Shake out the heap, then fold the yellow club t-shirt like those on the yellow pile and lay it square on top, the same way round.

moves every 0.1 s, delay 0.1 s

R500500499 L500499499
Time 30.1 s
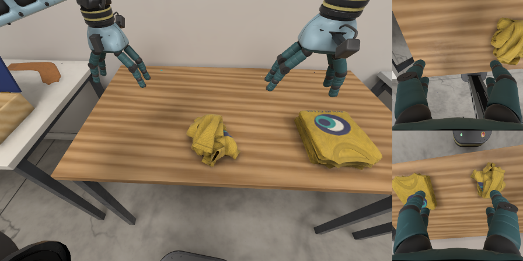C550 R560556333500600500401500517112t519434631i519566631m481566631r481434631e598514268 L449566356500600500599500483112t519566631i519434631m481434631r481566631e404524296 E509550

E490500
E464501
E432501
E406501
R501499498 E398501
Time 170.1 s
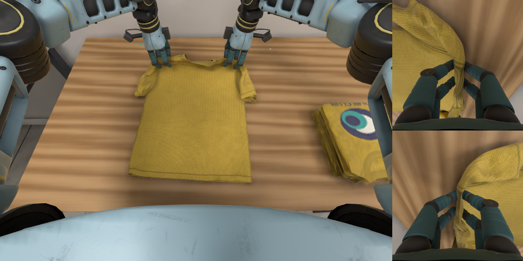C562 R532608377487599503499503400000t518497632i519511632m481506632r481493632e569539305 L472608377513599503500497600000t519508631i519492633m481493632r481508632e434539307 E500562

R500506502498499497500 L499506501498500503500
R500507501498499497500 L499507501498501503500
R500506501498499497500 L499506501498501503500
R500507501498500497500 L500507501498500503500
R500507501498500497500 L500507501498500503500
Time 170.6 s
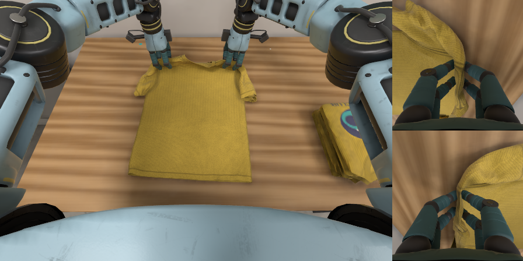C562 R532611378491600500499500400000t518497632i519511632m481506632r481492632e562543306 L472611379509600500501500600000t519508631i519492633m481493632r481508632e440543308 E500562

R500507501498500497500 L500507501498500503500
R500507500498500497500 L500507500498500503500
R500506499498500497500 L500506498498500503500
R500505496499500497500 L500505496e529520496
R500503495499500498500e479514497 Le521514496
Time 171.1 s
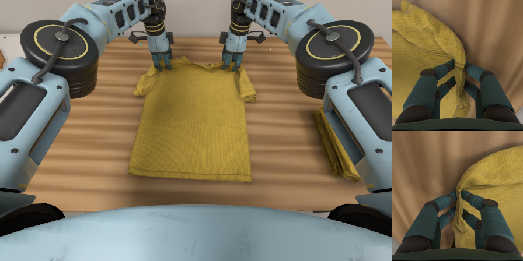C562 R532614379495600497499497400000t518497632i519511632m481506632r481492632e551550306 L472614380505600497501503600000t519508631i519492633m481493632r481508632e451550307 E500562

R500501494e489509497 L500501495500500501500
R500500495
L499499496e503503499
hold
hold
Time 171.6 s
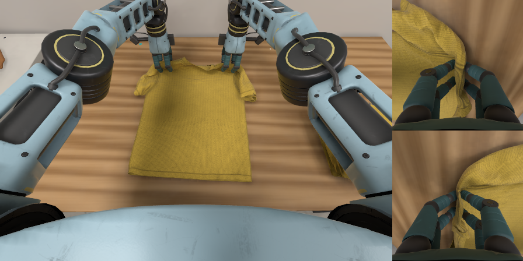C562 R531614379496600496499496400000t518497632i519511632m481506632r481492632e549552306 L472614379504600496501504600000t519508631i519492633m481493632r481508632e453552307 E500562

hold
hold
hold
hold
R501500496t500525483i500462474m500465474r500536473e494506498 Lt500475485i500538472m500534475r500465475
Rt500512492i500476487m500480488r500522487e492506498 Lt500487493i500522486m500519488r500480488e505504499
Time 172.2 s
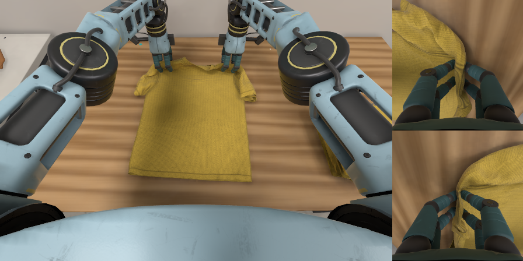C562 R532614379496600496499496400000t518497632i519511632m481506632r481492632e549552306 L472615379504600496501504600000t519508631i519492633m481493632r481508632e453552306 E500562

R501501497t500496498i500495497m500500498r500502497 L499500497t500500498i500502496m500501497r500498497
R501500497501500499500t500493499i500499499m500504499r500498498e501501500 Lt500505500i500496498m500495499r500504499
R501500497t500488499i500505499m500510499r500492498 L500501497501500501500t500509501i500492499m500491500r500508500
Rt500489500i500507500m500511500r500492499 L500501498t500509501i500491499m500491500r500509500e506504498
Rt500493500i500506500m500508500 Lt500505500i500494500m500494500r500505500e506504498
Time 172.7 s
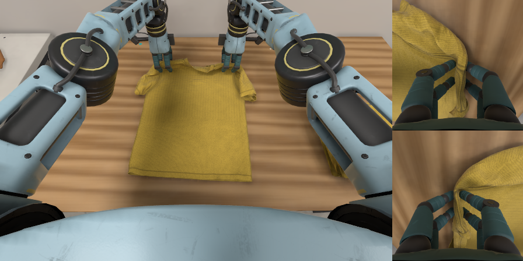C562 R532615379497600497499497400011t518486630i519513631m481513631r481487631e548552306 L472615380503600497501503600012t519515631i519486631m481486631r481514631e454552306 E500562

Rt500499500i500502500m500502500r500498500 Lt500501500i500498500m500499500
Lt500499500i500501500r500499500
Lt500496499i500505499m500505499r500495499
Lt500491496i500513495m500513495r500487495
Lt500488495i500517493m500517493r500483493
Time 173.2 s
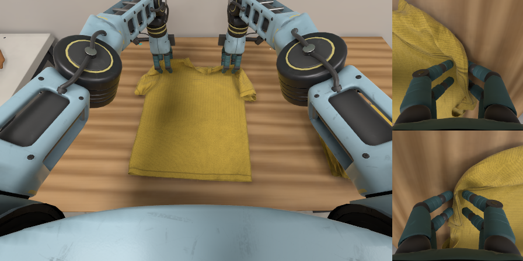C562 R532615379497600497499497400015t518485630i519515631m481516631r481485631e548552306 L472615380503600497501503600009t519513630i519488630m481488630r481512630e455553306 E500562

Lt500493498i500511496m500511496r500489496
Lt500498500i500503499m500504499r500496499
Lt500500501i500501500m500501500r500499500
Li500500501r500500501
Lt500501501i500499501m500499501r500501501
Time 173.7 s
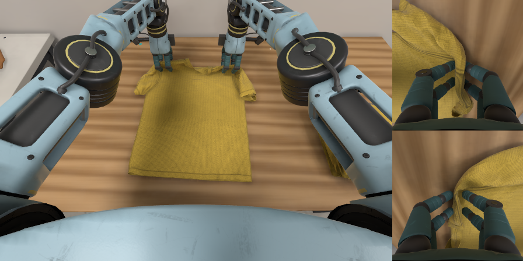C562 R532615379497600497499497400014t518485630i519515631m481515631r481485631e549552306 L472615380503600497501503600002t519510630i519492629m481491629r481509629e455553306 E500562

Li500498501r500501501
Lm500499501
Li500498501m500499501r500501501
Lt500501501
Rt500489500i500511500m500511500r500489500 L499499497501500500500i500498501m500498501r500502501e496499501
R500499497502500500500t500487500i500513500m500513500r500487500e515492503 L499499497502500500500t500507501i500493501m500493501r500507501e481490505
R500499497503500499500t500489500e526484504 L499499497503500501500t500513501i500486501m500486501r500514501e470481505
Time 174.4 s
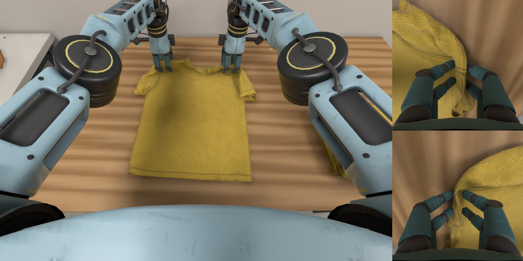C562 R532615379497600497499497400023t518480631i519519631m481519631r481481631e550551306 L472615380503600498501502600006t519511631i519489630m481489631r481511631e453552307 E500562

R500499497506500499500m500506500r500494500 L499499497505500501500t500516500i500484500m500484500r500516500e466480504
R501499497507500499500 L499499497507500501500i500487500m500487500
R501499500508500499500 L499498499508500501500
R501499502509500499500 L500498501509500501500
R501500504510500499500 L500499504510500501500i500499500
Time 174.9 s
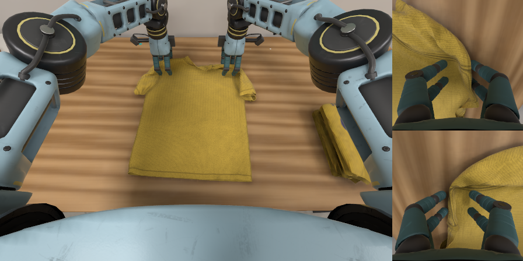C562 R532615380499600505499505400040t518472630i519528631m481528631r481473631e560543307 L472615381501600506501494600039t519528631i519473631m481473631r481527631e441544308 E500562

R500499507510500499500 L500499506510500501500r500501500
R500499510510500500500 L500499510510500500500
R499498514510500500500 L501498513510500500500
R500499518511500500500 L500498518510500500500
R500498520511500500500 L500498520510500500500
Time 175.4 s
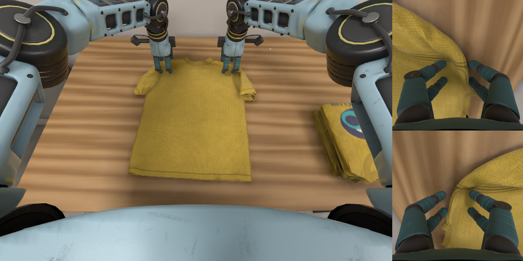C562 R532615385500598519499519402040t518472630i519528631m481528631r481472631e563541306 L472615385500598520501480598040t519528631i519472631m481472631r481528631e439542308 E500562

R500497518510500500500 L500498518510500500500
R500493514509500500500 L499494514509500500500
R502486510507500500500 L497486509508500500500
R503478506506500500500 L496477505506500500500
R505471502504500500500 L495471503
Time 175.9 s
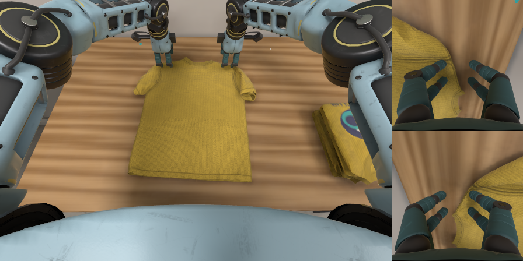C562 R532612392500595531499531405040t518472630i519528631m481528631r481472631e563540306 L472612392500595531501469595040t519528631i519472631m481472631r481528631e438540307 E500562

R506469500503500500500 L495469500503500500500
R507470498 L493470498501500500500
R507472495500500500500 L493472496
R507474492 L492473494
R508475490 L491475491499500500500
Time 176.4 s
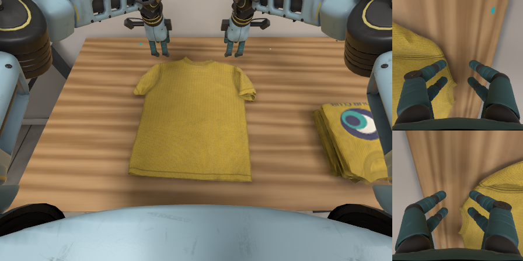C562 R534601392500594534499534406040t518472630i519528631m481528631r481472631e567532305 L469601393501594534501466594040t519528631i519472631m481472631r481528631e434534306 E500562

R509475488499500500500 L491475487
R511476485 L490476485499500500500
R511477482 L489477482
R512477480499500500500 L489478480499500500500
R512478477498500500500 L488478477498500500500
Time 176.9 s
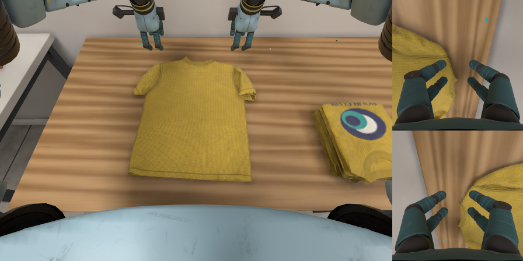C562 R538591387500594533499533406040t518472630i519528631m481528631r481472631e575524301 L465591388501594533501467594040t519528631i519472631m481472631r481528631e427526303 E500562

R513479476 L487479475
R513482475 L487481475
R511484477 L488484476
R509488480499500500500 L490488479499500500500
R507491484 L493492484
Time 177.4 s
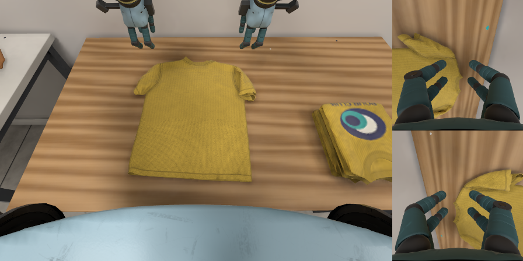C562 R543584378500595532499532405040t518472630i519528631m481528631r481472631e583518295 L461584379501595532501468595040t519528631i519472631m481472631r481528631e417519297 E500562

hold
L498498495
hold
hold
hold
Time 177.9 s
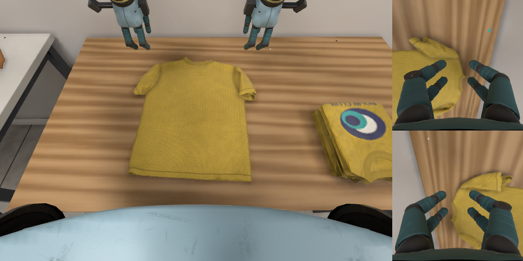C562 R544582375500595531499531405040t518472630i519528631m481528631r481472631e585516294 L459582376501595531501469595040t519528631i519472631m481472631r481528631e415518296 E500562

R501499497499502500500e501505502 L499499498499498500500
R502499495499505501500i500499500m500499500r500501500e503506502 L498499497498496499500
R504500493498510502500m500500501r500500501 L497500496497492499500
R505501490497513502500m500499500r500501500 L496501495497489498500t500499500i500501500m500502500r500499500
R505502489496517503500t500503500i500494499m500494499r500506499 L495502494496487498500m500501500
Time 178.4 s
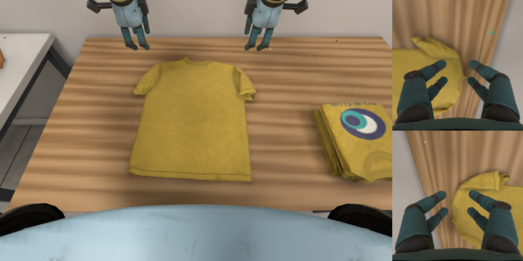C562 R545582373501596529491529405039t518472630i519528631m481527631r481473631e586517294 L458582375500596529494471596040t519528631i519472631m481472631r481528631e416518296 E500562

R505503488495519503500t500500501i500499500m500499500r500501500 L494502494496485498500m500502500
R505504488495520503500t500500501m500501500r500499500 L494504494495484498500m500500499
R506505488495520503500t500500501e502507503 L494505494495483497500t500499500i500501500m500502500r500499500
R506507489495520503500m500502500r500498500e503508503 L494507494495483497500m500500499
R506508489494520503500t500501500 L495508494495483497500i500501500m500501500r500499500
